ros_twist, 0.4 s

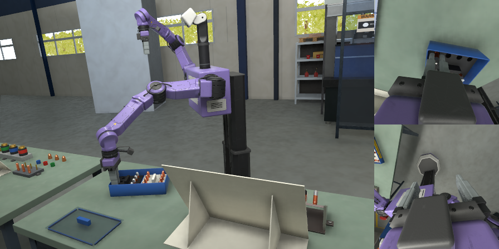R 354 -234 1441, 0 0 -100, 0 -100 0, 94. L 602 402 912, -2 0 -100, -27 -96 1, 13. Base. Camera 481 1618 1478, -17 -95 -27, -98 20 -8

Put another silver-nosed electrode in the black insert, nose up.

right_twist: {linear: {x: 0.000, y: 0.000, z: 0.000}, angular: {x: 0.00, y: 0.00, z: 0.00}}
right_gripper: {position: 0.094}
left_twist: {linear: {x: -0.001, y: 0.001, z: -0.027}, angular: {x: 0.00, y: 0.00, z: 0.00}}
left_gripper: {position: 0.000}
cmd_vel: {linear: {x: 0.000, y: 0.000}, angular: {z: 0.000}}
